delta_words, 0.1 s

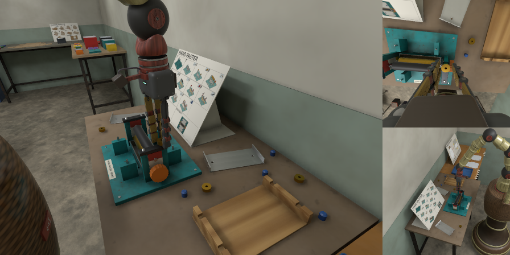R -85 293 481, 0 100 0, 56 0 -83, 32. Base. Camera 433, -2 49 87, 100 3 0

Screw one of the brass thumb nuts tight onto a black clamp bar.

R right 1 away 1 ccw 27 B500500500
